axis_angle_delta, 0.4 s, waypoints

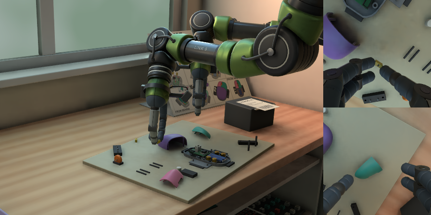R 532 -1 92, 0 0 -100, 52 -86 0, 71, tips 0 -44 146, 12 43 146, -12 43 147. L 515 225 61, 3 0 -100, -46 89 -1, 6, tips 0 12 145, 12 -12 147, -12 -10 146. Base. Camera -137 1069 457, 58 -77 -29, -79 -61 3

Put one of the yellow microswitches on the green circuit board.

right position: 0.0 0.0 0.0; gripper: 7.1; thumb: 0.0 0.0 0.0; index: 0.0 0.0 0.0; middle: 0.0 0.0 0.0
left position: -2.7 -3.6 2.0; rotation: 0.09 0.07 -0.99 32.9; gripper: 0.3; thumb: 0.0 -0.2 0.0; index: 0.0 0.3 -0.1; middle: 0.0 0.0 0.0
base: 0.0 0.0 0.0
